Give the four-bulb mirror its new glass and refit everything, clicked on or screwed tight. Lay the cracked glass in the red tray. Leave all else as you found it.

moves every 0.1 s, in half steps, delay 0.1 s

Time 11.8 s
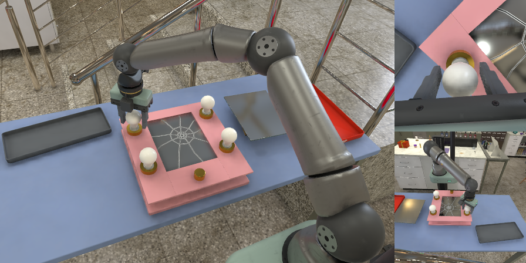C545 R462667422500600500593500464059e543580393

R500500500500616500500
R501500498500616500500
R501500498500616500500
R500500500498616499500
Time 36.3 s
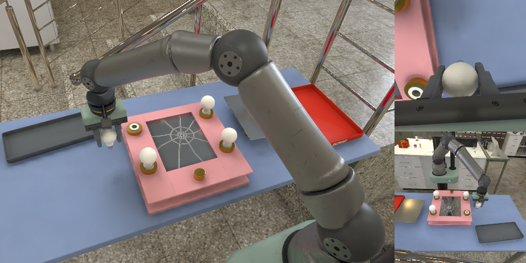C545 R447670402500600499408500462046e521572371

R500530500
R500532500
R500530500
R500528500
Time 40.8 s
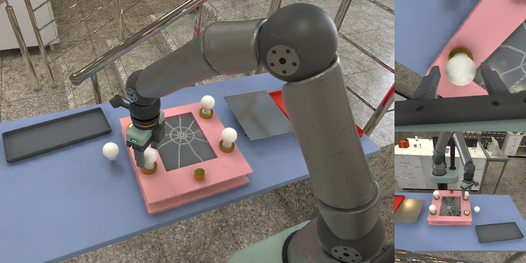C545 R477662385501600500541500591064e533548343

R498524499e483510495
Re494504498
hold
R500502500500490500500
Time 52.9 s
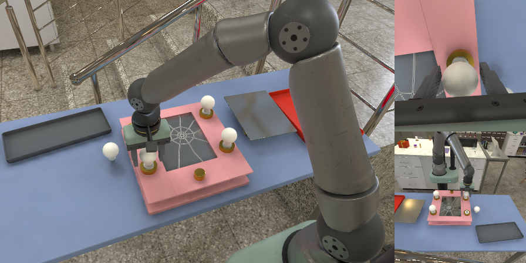C545 R477666385500600500402500479060e540550357

R500500500500614500500
R500500500500616500500
R500500500501616498500
R500500500501614498500
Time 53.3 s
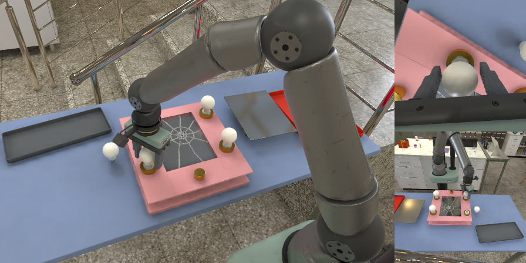C545 R477667386500600499428500570060e535549349

R500500500502614501500e486500477
R500500500502616501500
R500500500500610500500
R498500499500584500500
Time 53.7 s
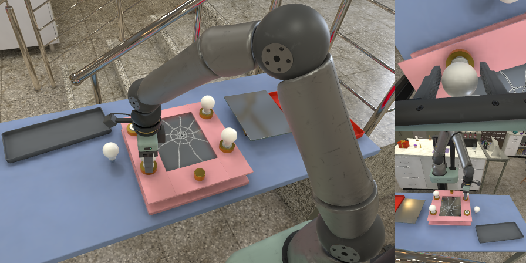C545 R477667386500600500508500600060e531549343

R500500500500552500483
R502500501500524500500
R500500500500508500500
hold
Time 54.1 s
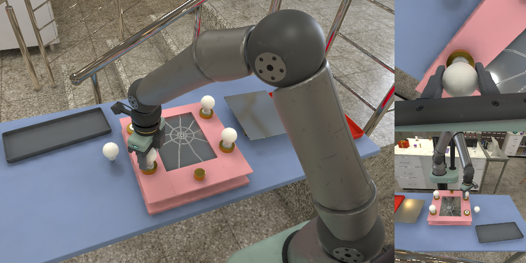C545 R477666385500600500541500591046e530549342

hold
R500502500500498500496
hold
hold
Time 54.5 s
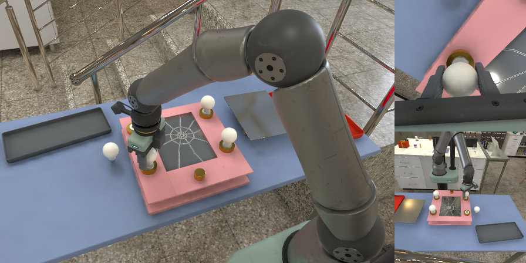C545 R477666385500600500541500591046e530549342

R500500500500452500500
R500500500500402500500
R500500500500386500500
R500500500500386500500
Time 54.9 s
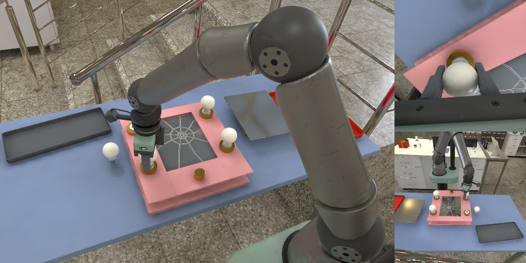C545 R477666385500600500484500599046e533549345

R500500500500384500500
R500500500500384500500
R500500500500384500500e521502533
R500500500500384500500
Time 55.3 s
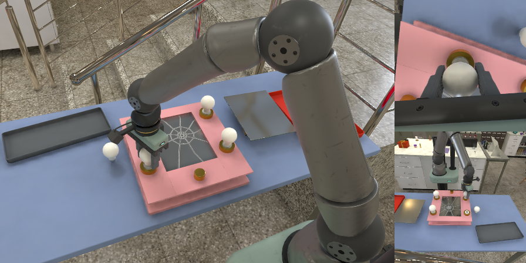C545 R477666385500600500414500551046e537549351

R499500502500384500500
R499500502500384500500
R499500502500386500500
R499500502500386500500
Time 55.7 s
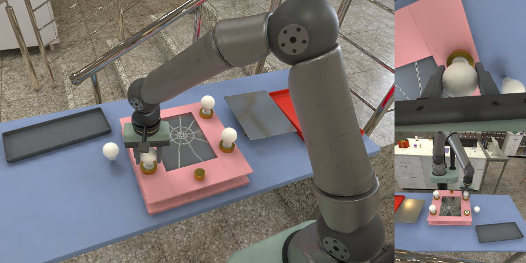C545 R477666385500600500406500466046e541550357

R499500502500384500500
R499500502500384500500
R499500502500384500500
R499500502500386500500e521512537
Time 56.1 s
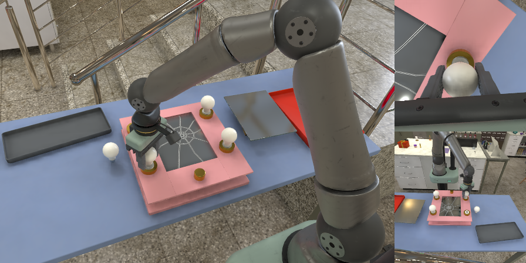C545 R477666385500600500466500406046e544551364

R500500500500386500500
R500500500500384500500
R500500500500384500500
R500500500500384500500
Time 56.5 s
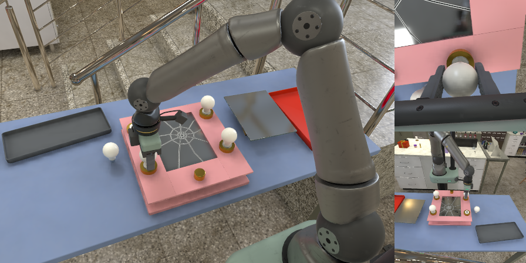C545 R477666385500600500551500414046e549554371

R500498500500384500500
R500498500500384500500
R500498500500386500500e521528544
R500498500500386500500
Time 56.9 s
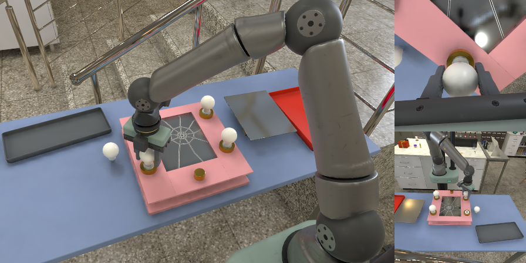C545 R477666386500600500599500484046e554559380

R500498500500384500500
R500498500500388500500
R500498500500416500500
R500498500500448500514
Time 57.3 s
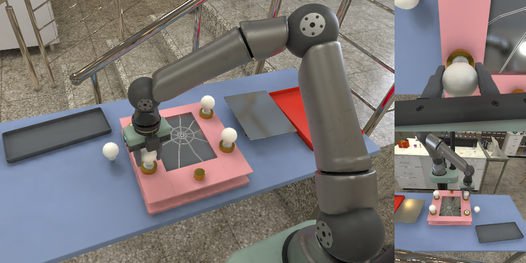C545 R477666385500600500584500553046e557564386

R500498500500474500500
hold
hold
R500502500501510498500
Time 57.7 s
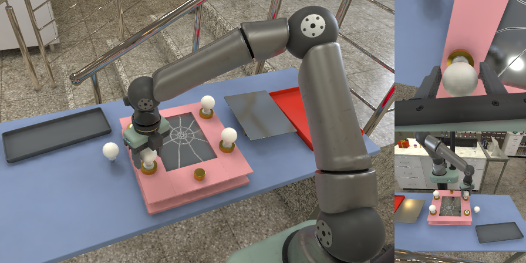C545 R477665386500600500574500567060e558566388

R500502500500550500500
R501500498500592500500
R501500498500612500500e484474467
R498500499500614500500
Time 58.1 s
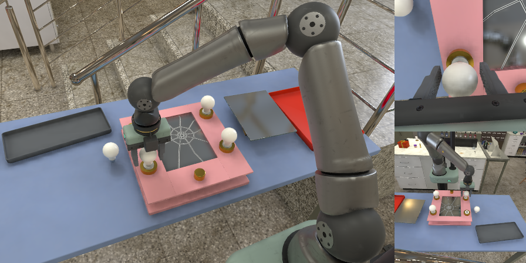C545 R477666385500600500599500515060e555561383

R499500502500616500500
R500498500500616500500
R500500500500616500500
R502500501500616500500
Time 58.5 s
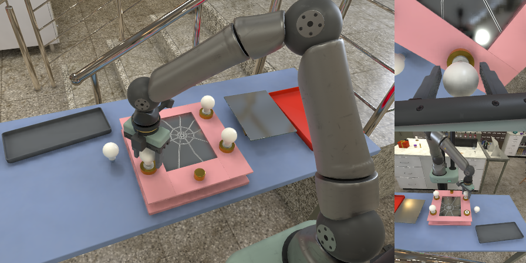C545 R477666385500600500582500442060e552557376

R500500500500614500500
R500500500500614500500
R500500500500616500500
R500500500500616500500e484490471
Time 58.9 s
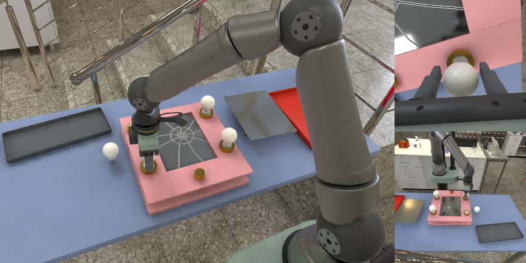C545 R477666386500600500496500400060e546552366

R500500500500614500500
R500500500500616500500
R501500498500616500500
R500500500500616500500
